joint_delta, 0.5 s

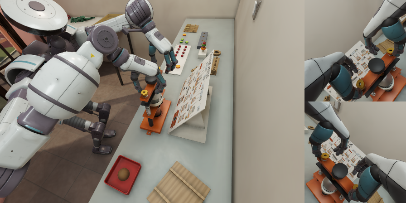R joints 141 67 -78 120 78 -88 54, 677 -295 282, 0 0 -100, 100 -4 0, 52, tips 21 19 153, 34 91 155, 9 91 154. L joints 132 20 -71 99 73 -83 45, 733 -147 281, 0 0 -100, -83 56 0, 53, tips 21 -18 154, 34 -92 154, 9 -91 155. Torso joints 281. Base. Camera 755 -737 697, -11 66 -74, 99 4 -11

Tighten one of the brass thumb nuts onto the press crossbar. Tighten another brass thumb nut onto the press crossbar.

R502501486464495521467490t500510499i500499500m500500500 L509465486461493511499489t501489500i500499500m500500500 B500500501
